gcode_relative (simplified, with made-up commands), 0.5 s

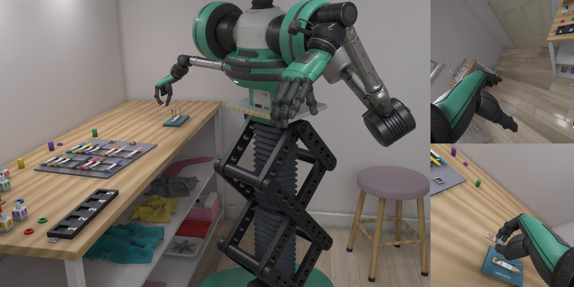R -39 -713 119, 2 -3 -100, 58 -81 4, 9, tips 15 35 124, 24 58 126, 6 59 125, -10 43 56, -22 42 51. L 321 404 333, 0 0 -100, -100 0 0, 96, tips 15 12 123, 21 -106 124, 4 -106 125, -13 -107 122, -28 -104 102. Base. Camera 1012 1027 576, -58 -75 -31, -79 62 -4

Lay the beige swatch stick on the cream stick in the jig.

T1 G91 G1 X-65.5 Y-36.1 Z-10.8 A0.0 B0.0 C0.0 S0.0
